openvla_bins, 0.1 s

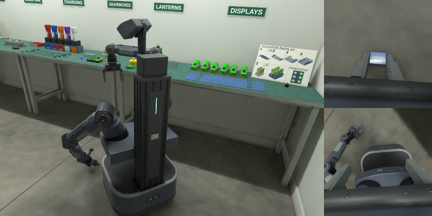R -363 -209 1519, -5 90 43, 88 -16 45, 110. L -581 490 1810, 26 46 85, 88 24 -40, 33. Base. Camera 1266, 5 -90 -43

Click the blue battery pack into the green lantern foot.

128 128 128 128 128 128 255 128 127 128 128 128 128 63 128 128 128
